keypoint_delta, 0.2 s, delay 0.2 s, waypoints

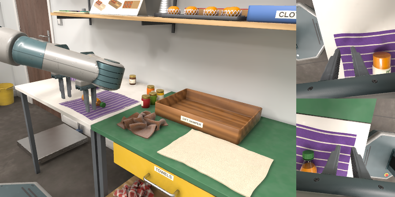R -286 483 1088, 0 100 0, -65 0 -76, 28. L -465 474 1244, 0 100 0, 66 0 76, 28. Base. Camera 529, 1 36 93, 100 -3 0

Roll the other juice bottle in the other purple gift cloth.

R500522499501500501501500501 L500528500499500500498500500 B500500500
